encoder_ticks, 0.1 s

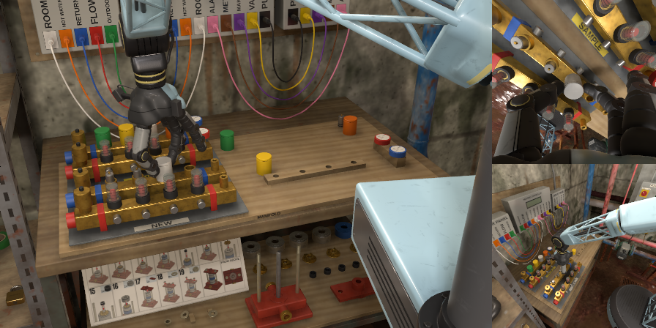R joints -65 63 -42 82 45 51 48, 669 495 104, 5 -3 -100, 80 -60 5, 33, tips 0 -30 175, 30 103 174, 0 26 178, -30 98 176. Torso joints 590. Camera -328 396 630, 88 -7 -48, -9 -100 -2
1308,2761,1573,2983,2559,2631,2599,33,0,-30,175,30,103,174,0,26,178,-30,98,176,590

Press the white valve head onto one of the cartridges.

1307,2756,1571,2983,2556,2635,2601,42,0,-36,175,30,113,168,0,32,178,-30,110,169,590
